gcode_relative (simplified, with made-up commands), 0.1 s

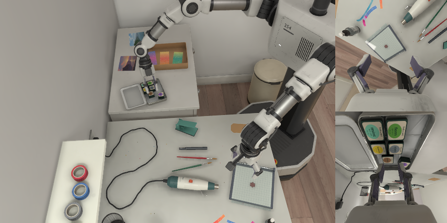R 671 -404 53, 13 42 -90, -96 29 0, 36. L 680 248 196, 0 0 -100, 0 -100 0, 96. Camera 1156 509 1208, -32 -51 -80, -80 59 -6

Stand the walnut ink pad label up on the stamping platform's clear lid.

T1 G91 G1 X1.5 Y-0.7 Z-4.9
T2 G91 G1 X0.3 Y0.2 Z-0.3
